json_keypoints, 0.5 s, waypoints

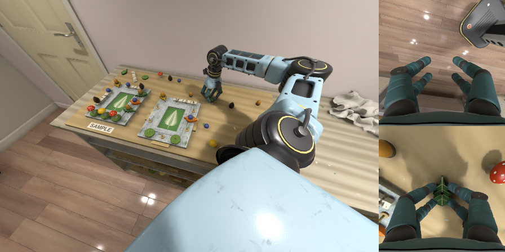R 388 -531 877, 0 0 -100, -34 -94 0, 19, tips 19 -17 130, 19 18 130, -19 20 131, -19 -19 131. L 311 400 970, 0 0 -100, -78 -63 0, 39, tips 19 27 131, 19 -28 131, -19 -28 131, -19 28 131. Base. Head -47 53. Camera 103 -55 1343, 41 -44 -80, -73 -68 0
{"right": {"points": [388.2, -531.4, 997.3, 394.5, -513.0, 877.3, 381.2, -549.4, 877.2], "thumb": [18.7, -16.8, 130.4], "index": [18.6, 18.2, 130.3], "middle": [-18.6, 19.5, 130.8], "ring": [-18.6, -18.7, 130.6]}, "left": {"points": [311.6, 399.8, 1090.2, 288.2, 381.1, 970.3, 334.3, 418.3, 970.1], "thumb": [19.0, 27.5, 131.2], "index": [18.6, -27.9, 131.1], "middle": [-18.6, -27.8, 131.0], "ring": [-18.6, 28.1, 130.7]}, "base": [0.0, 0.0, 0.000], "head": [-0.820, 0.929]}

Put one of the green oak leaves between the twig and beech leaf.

{"right": {"points": [387.1, -487.2, 1040.6, 386.1, -475.2, 920.6, 387.9, -499.1, 920.6], "thumb": [18.6, -10.9, 128.3], "index": [18.6, 6.9, 126.5], "middle": [-18.6, 7.0, 126.6], "ring": [-18.6, -7.6, 126.5]}, "left": {"points": [311.3, 400.0, 1090.3, 287.9, 381.3, 970.3, 334.1, 418.5, 970.2], "thumb": [19.0, 27.7, 131.2], "index": [18.6, -28.1, 131.5], "middle": [-18.6, -27.4, 131.0], "ring": [-18.6, 28.2, 130.6]}}
